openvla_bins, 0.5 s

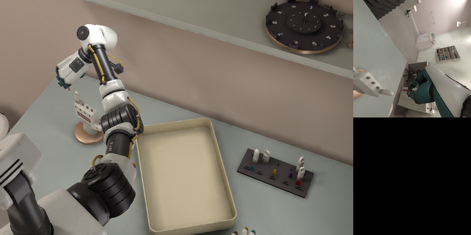R -363 -109 1667, -43 31 85, -59 62 -52, 0, tips 15 40 124, 16 53 126, 6 44 65, -10 42 58, -22 42 52. Base. Camera 2290, -1 -63 -78

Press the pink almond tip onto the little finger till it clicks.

130 129 126 128 128 128 0 128 128 128 128 128 128 128 128 128 128 128 128 128 128 128 127 128 127
